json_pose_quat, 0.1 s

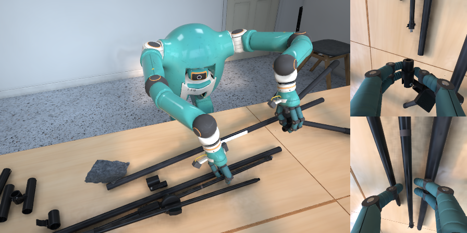R 730 -119 37, 11 28 -95, -97 -17 -16, 22, tips 0 -20 146, 12 19 146, -12 19 146. L 657 167 134, 27 12 -96, -95 -14 -28, 17, tips 0 17 145, 12 -16 146, -12 -18 146. Camera 1230 -389 697, -80 18 -58, 25 97 -6
{"right": {"position": [0.730, -0.119, 0.037], "rotation": [0.145, -0.763, 0.629, 0.047], "gripper": 0.022, "thumb": [0.000, -0.020, 0.146], "index": [0.012, 0.019, 0.146], "middle": [-0.012, 0.019, 0.146]}, "left": {"position": [0.657, 0.167, 0.134], "rotation": [0.132, -0.752, 0.642, -0.064], "gripper": 0.017, "thumb": [0.000, 0.017, 0.145], "index": [0.012, -0.016, 0.146], "middle": [-0.012, -0.018, 0.146]}}

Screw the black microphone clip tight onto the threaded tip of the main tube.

{"right": {"position": [0.730, -0.119, 0.038], "gripper": 0.013, "thumb": [0.000, -0.015, 0.146], "index": [0.012, 0.014, 0.146], "middle": [-0.012, 0.014, 0.146]}, "left": {"gripper": 0.002, "thumb": [0.000, -0.011, 0.130], "index": [0.012, 0.005, 0.137], "middle": [-0.012, 0.005, 0.135]}}
